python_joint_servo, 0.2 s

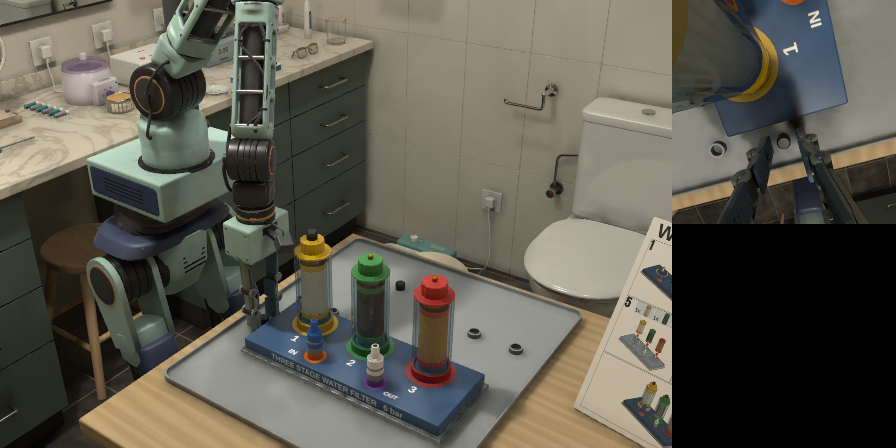R joints -7 34 -33 131 43 26 -60, 363 -130 30, 0 0 -100, 0 -100 0, 33. Torso joints 435. Base. Camera 1167 -946 794, -55 70 -47, 79 61 -2
arm.servo_j([-0.130, 0.589, -0.568, 2.281, 0.749, 0.460, -1.052])
arm.gripper.move(0.033)
torso.move(0.435)
base.move(0.000, 0.000, 0.000)

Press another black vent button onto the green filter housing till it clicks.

arm.servo_j([-0.123, 0.592, -0.560, 2.281, 0.755, 0.454, -1.058])
